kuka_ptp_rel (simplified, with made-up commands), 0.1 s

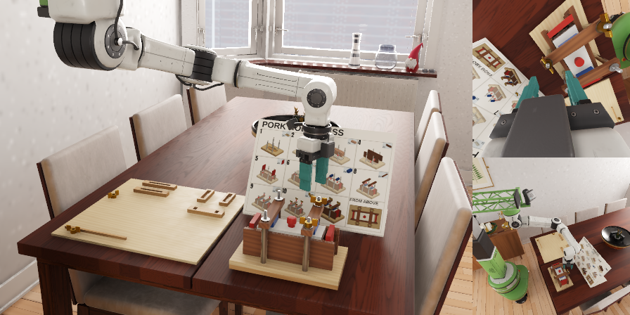R joints -11 75 94 82 -76 -84 25, 758 -290 203, 0 0 -100, -99 14 0, 56. Torso joints 520. Base. Camera -344 -820 694, 77 54 -33, 58 -82 2

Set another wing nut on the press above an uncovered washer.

PTP_REL {A1 -3.52, A2 -0.14, A3 0.49, A4 3.23, A5 0.46, A6 -0.33, A7 0.24}
